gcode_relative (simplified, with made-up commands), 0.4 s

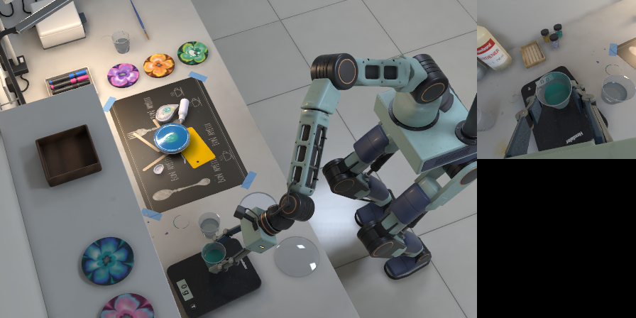R 752 222 103, 73 -16 -67, -21 -98 0, 56. Camera 975 1023 1732, -20 -54 -82, -93 37 -2

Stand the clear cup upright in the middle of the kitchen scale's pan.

G91 G1 X-5.0 Y7.5 Z-35.3 A0.0 B0.0 C0.0 S53.1
